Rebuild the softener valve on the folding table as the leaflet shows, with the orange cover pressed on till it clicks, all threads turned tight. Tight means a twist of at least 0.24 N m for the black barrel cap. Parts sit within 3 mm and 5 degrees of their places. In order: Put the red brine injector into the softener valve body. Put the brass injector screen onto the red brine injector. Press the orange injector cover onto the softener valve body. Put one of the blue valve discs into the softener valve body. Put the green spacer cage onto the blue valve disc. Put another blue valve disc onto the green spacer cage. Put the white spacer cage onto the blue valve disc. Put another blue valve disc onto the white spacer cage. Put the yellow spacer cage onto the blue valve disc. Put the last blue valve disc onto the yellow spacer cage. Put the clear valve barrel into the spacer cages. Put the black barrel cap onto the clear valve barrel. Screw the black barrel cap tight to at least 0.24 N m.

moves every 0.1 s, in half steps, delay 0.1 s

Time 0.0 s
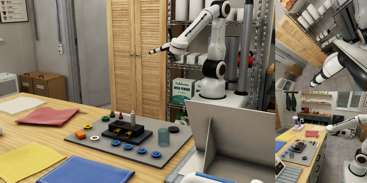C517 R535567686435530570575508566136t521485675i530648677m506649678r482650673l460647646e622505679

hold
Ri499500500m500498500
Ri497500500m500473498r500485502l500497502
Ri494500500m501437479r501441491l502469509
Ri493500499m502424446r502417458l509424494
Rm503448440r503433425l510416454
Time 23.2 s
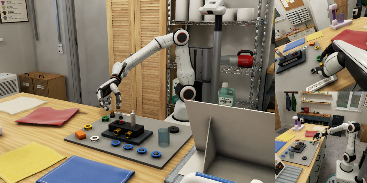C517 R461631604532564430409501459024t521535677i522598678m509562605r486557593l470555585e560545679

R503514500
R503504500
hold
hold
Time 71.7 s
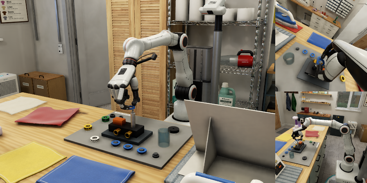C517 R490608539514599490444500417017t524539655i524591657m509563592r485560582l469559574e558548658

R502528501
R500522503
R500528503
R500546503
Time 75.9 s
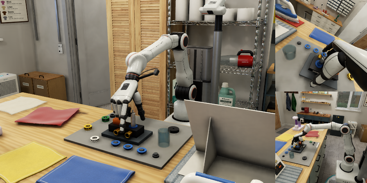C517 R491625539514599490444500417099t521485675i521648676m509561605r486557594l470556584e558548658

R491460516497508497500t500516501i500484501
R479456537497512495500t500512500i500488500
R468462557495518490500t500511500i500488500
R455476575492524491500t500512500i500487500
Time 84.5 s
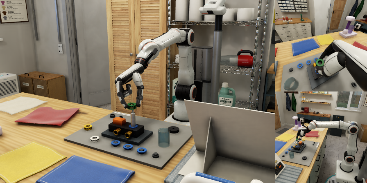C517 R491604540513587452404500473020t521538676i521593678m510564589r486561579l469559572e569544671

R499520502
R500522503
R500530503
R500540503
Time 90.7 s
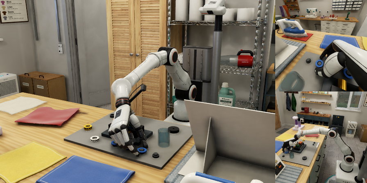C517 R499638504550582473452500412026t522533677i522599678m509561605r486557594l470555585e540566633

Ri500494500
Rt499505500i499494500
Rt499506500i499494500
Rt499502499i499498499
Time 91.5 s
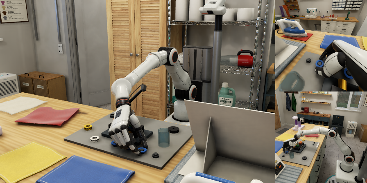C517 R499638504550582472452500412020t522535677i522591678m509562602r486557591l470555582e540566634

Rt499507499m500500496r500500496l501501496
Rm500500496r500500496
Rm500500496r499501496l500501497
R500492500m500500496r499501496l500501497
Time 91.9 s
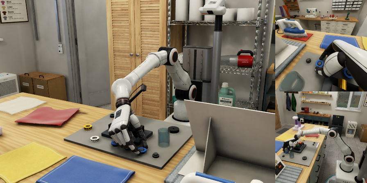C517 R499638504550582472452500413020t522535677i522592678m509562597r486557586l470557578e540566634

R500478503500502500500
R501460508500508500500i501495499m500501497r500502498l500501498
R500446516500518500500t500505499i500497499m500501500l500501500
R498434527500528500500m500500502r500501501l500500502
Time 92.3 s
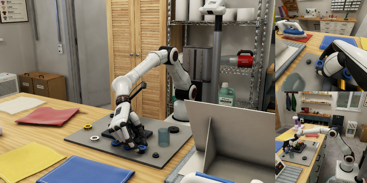C517 R498632504549582470447500415021t522536677i522592678m509563592r486559583l469558575e543562637

R498428540502538501500t500504499m500500503r500500502
R497430547502544501500t500505499i501495499l501499502
R497440547500544503500i501494499l501499500
R496448544502542501500t500506499m500500499r500501499l501500499
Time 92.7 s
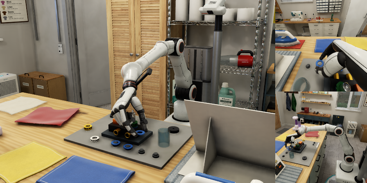C517 R497618512538582456425500434021t522536676i522593678m509562595r486559585l469557577e555551651

R496454544502540501500i501493499m500500498r499501498
R496458544502538501500l500501498
R497460547503538500500m500501498r499501498
R493460554504540501500t500507499
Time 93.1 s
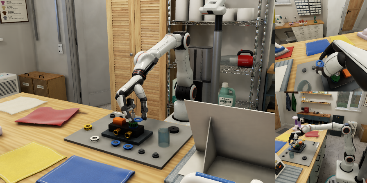C517 R496608521523581446408500460020t522536677i522592678m510563593r486559583l469558575e564546662

R491462560503540503500
R490472565502538501500
R490486565502534501500
R490504552503524500500
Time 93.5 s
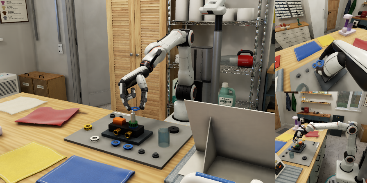C517 R493601534506581442401499489021t521536677i522592678m510563592r485560582l469558575e570544672

R493512533503514500500
R496510517
Rt501506499i500495499
Rt501504499i500497499m500500501
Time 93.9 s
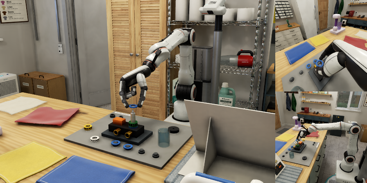C517 R491602540501581442400499498021t521536677i522592678m510563592r485560582l469558575e572544674

Rm500499502r500499502l501499502
Rm499499503r500499503
Rm499499503l501499502
Ri500496499
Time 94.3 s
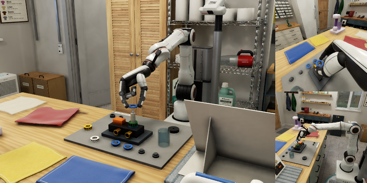C517 R491602540501582442400499498020t522536677i522593678m509562594r485559584l469557576e571544674

hold
hold
R499514502
R497530500
R497534500
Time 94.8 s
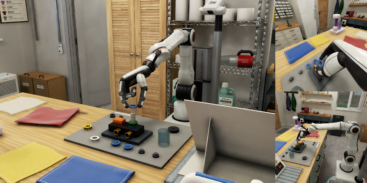C517 R491605540501582442400499498020t522536676i521593678m509562595r485559585l469557577e571544673

R500526503
R500520503
R500522503
R500532503
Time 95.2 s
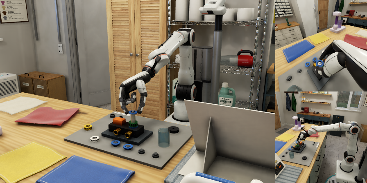C517 R491611540501582442400499498020t522536676i521593678m509562595r485559585l469557577e571544673

R500540503
R502538501500502500500
R502526501
R500514503
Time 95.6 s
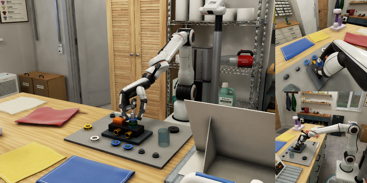C517 R491619540500582442400499499020t522536676i521593678m509562595r485559585l469557577e570544671

hold
hold
hold
Rt499502500i500498500
Rt501500500i500499500
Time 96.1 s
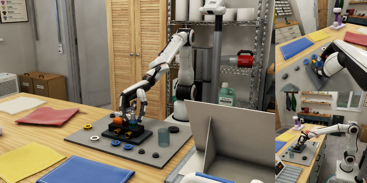C517 R491620540500582442400499499020t522536676i521593678m509562595r485559585l469557577e570544671

Rt500499500i500501500
Rt500498500i500501500
Rt500498500i500502500
Rt500497500i500503500
Rt500495500i500507500m500500503r500500503l500500502
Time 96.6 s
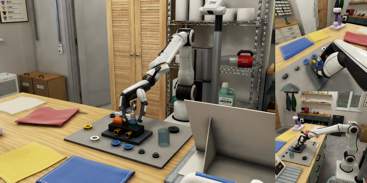C517 R491620540500582442400499499025t522533677i522596678m509562596r485559585l469557577e570544671

Rt499497500r500498504l500500504
Rm500501505r500497505
Rm500500503r500498504l500500502
Ri500501500m500500503r500500503l501500502
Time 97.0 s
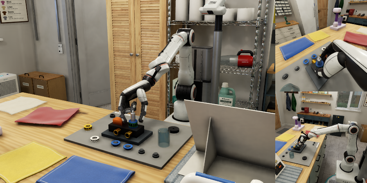C517 R491620540500582442400499499031t521530677i522602678m509562601r486556590l469557581e570544671

R500496500m500500503r500501503l501500502
R500488500m500500503
R500476503m500500503l500499501
R500458503500502500500r500500501l500499501
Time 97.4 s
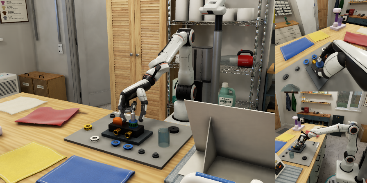C517 R491618540500582442400499499031t521530677i522603678m509562604r486557593l469557583e570544671

R496444502500506500500
R484434500497510500500l501499501
R467428498497514500500
R447450497497516500500
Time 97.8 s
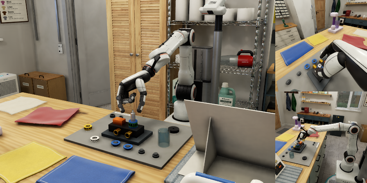C517 R487604540496581441400499506031t521530677i522603678m509562605r486557594l470555584e570544671

R426492495496518499500
R417534492494520500500
R423554495495522503500
R433564495495522503500
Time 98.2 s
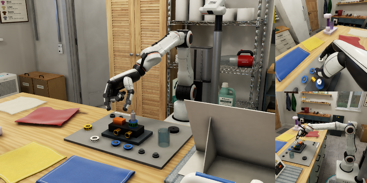C517 R470608538487579440402500521031t521530677i522603678m509562605r486557594l470555585e564546662

R439572498495522503500
R447572497495518503500
R456564496496514502500
R464556499499512502500
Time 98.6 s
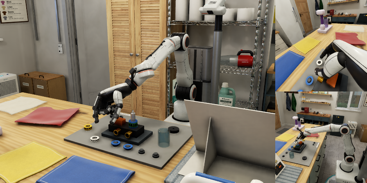C517 R457623537479577440406500533031t521530677i522603678m509562605r486557594l470555585e558550653

R473544501499508502500
R483528501
R493512502499502502500
hold
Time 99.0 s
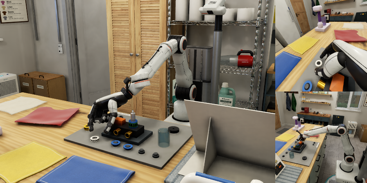C517 R453630537476577440407500536031t521530677i522603678m509562605r486557594l470555585e555552649

hold
R502498501
hold
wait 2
R488504495
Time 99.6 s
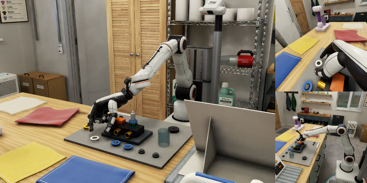C517 R453630537476577440407499537031t521530677i522603678m509562605r486557594l470555585e555552649

R477512491
R478524492
R485530495
R493526499
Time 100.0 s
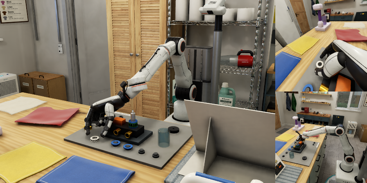C517 R449635535476577440407500536031t521530677i522603678m509562605r486557594l470555585e551554646

R499518502
R500508503
hold
hold
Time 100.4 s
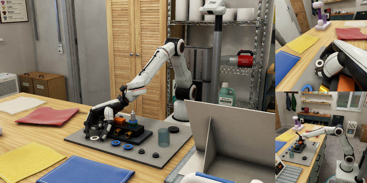C517 R448637535476577440407500537031t522530677i522603678m509562605r486557594l470555585e551555645

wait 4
Rt499505500i499494500
hold
Ri500493500
Rt500505500i500492499
Ri500492499
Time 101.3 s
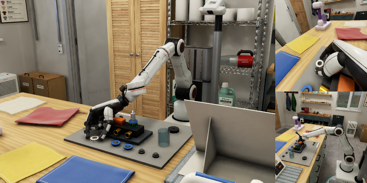C517 R448637535476576440407499537025t522534677i522598679m509562605r486557594l470555585e551555645

Rt500505500i500494500
Rt499506500i500495500
Rt499506500i499500500
Rt499505499i500496499r500500499
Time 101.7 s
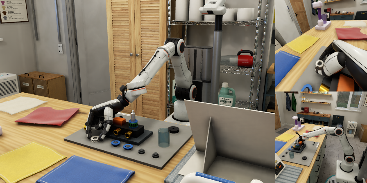C517 R449637535476576440407500536019t522536677i522592679m509562605r486557594l470555585e551555645

Rt500507498i501493498m500500496r500500496l501501497
Rl501501496
Rt499509498i501492498m500500495r500500496
Rm500500495r500500496l501501496
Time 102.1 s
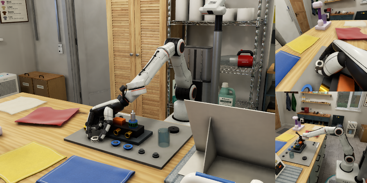C517 R448637535476577440407500537019t522537677i522591678m509562601r486557590l470556581e551555645

Rr500500496
Rm500500496r500501496l500501497
R500494503m500500496r500501496l500501497
R500480503
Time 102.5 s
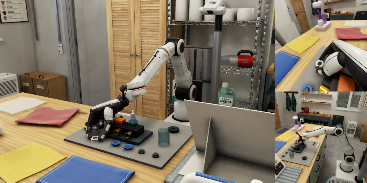C517 R448637535476577440407500537018t522537677i522590678m509562596r486557585l470558577e551555645

R507460504499496502500t500508498i500494499m500501497r500502498l500501498
R516442506499494502500t501506499i500495499m500500499r499502499
R526432509500492500500m500500501r499501501l500499501
R541424514500488500500i501494499m500499503l501499502
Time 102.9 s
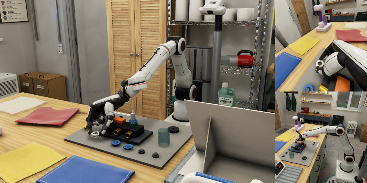C517 R451628536477576439406499534018t521538677i521591678m509563593r486559583l469559575e554552650

R553422518500486500500r500500502l501499502
R561422521501484498500
R567428523501482498500
R574434524500482500500t502506499i501493498
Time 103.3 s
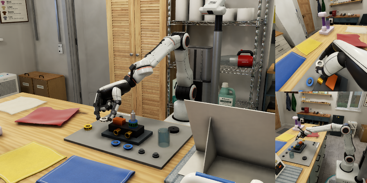C517 R461614538483576438403499525018t521538677i522591679m510562595r486559585l470557577e561548659

R574446524500484500500t502507499
R570460523501488498500i501492498m500501499r500500499l500500499
R560476519500490497500t501509498m500501498r500501498l500501498
R548488515500492497500m500501497r500501497
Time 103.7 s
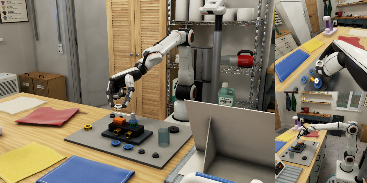C517 R479601544490576436401498514018t522537677i522591678m510562595r486559585l469557576e571544674

R531498510
R515500505501498498500l501500499
Rt500507499
Rt500505499i500494499m499500501r500500501l501500501
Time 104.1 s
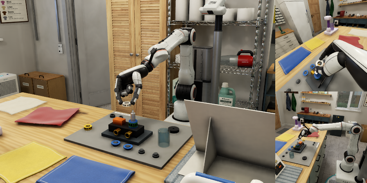C517 R485600545492576436401499512018t522538677i522591678m510563592r486560582l469558575e573544677

Rm499499502r500500502l500499502
Rm500499503
Rr500499502l500499502
hold
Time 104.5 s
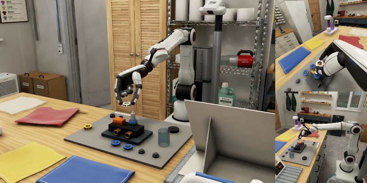C517 R484600545492576436401499512018t522538677i521591679m509562595r486559585l469557577e573544676

hold
R515502492
R528506482
R531516479
R526526482
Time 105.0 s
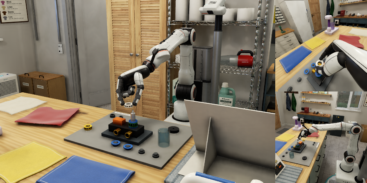C517 R488601542492576436401499512018t522538677i521591679m509562595r486558586l469557578e572544675

R515528492
R506524500
R500520503
R499520502
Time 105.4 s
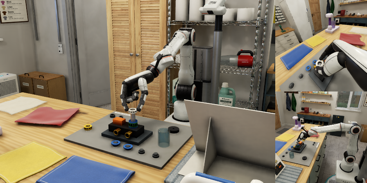C517 R491608540492576436401499512018t522538677i521591679m509562595r486558586l469557578e572544674

R499526502
R500536503
R500536503
R500526500
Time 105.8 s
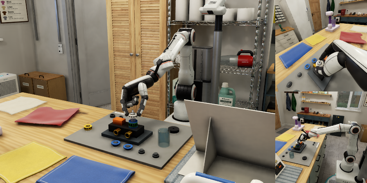C517 R491614540492576436401500511018t522537677i521591679m509562595r486558586l469557578e571544673

R500512503
hold
hold
R500500500
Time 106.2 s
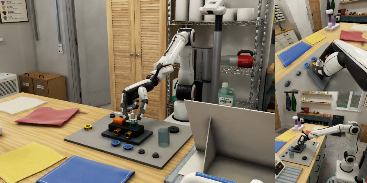C517 R491617540492576436401499511018t522537677i521591679m509562595r486558586l469557578e571544673

hold
Rt500504499i500496499m500500501
Rt500501500i500499500
Rt500499500i500501500m500500499
R499498502t500499500i500501500m500500499
Rt500498500i500502500
Rt500497500i500503500
Rt500494500i500508500m500500503r500500502l500500501
Rt500493500i500509500m500498505r500500503l500500502
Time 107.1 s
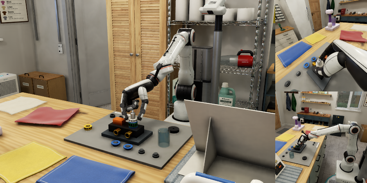C517 R491617540492576436401500511023t522534677i521595679m510562595r486558586l469557578e571544672

Rt500497499i500507499m499498505l500500504
Ri500503499m499499504r500500503l501500502
Rt500501500m499502505r500500503l501500502
Rm500501503r500500503l501500502
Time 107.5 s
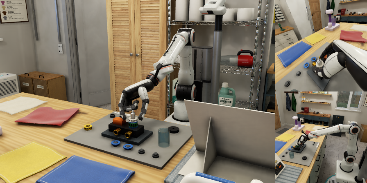C517 R491617540492576436401499511031t522530676i521603678m509560602r486558590l469557581e571544672

Ri500499500m500501503r500500503
Rm500501502r500499502l500499502
R500494500r500499502
R500484497503500500500
R495474490507498501500l501500501
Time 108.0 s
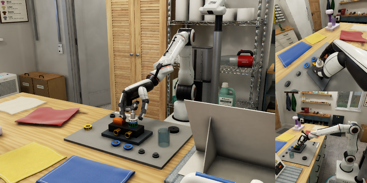C517 R491616540492576436401499511031t522530677i522603678m509562605r486557594l469556584e571544672

R483480467517496499500
R474492447528492498500
R474510435538490498500
R475520434541490498500
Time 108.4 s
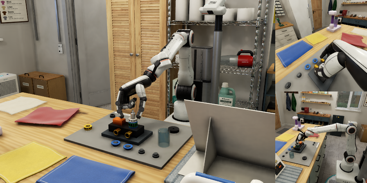C517 R487614532495586449400499507031t522530677i522603678m509562605r486557594l470556585e564548657

R478532442540490500500
R482536453534490500500
R486536464526492501500
R490532475517494501500
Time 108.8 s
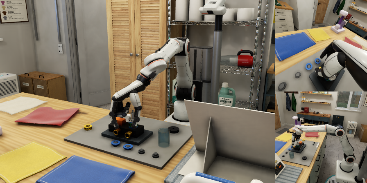C517 R482622522500597477400500500031t522530677i522603678m509562605r486557594l470556585e556559635

R495518490509498502500
hold
hold
hold
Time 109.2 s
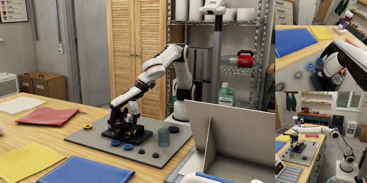C517 R481626520499599483400499499031t522530677i522603678m509562605r486557594l470556585e555561632

hold
hold
hold
R506502490
R512508476
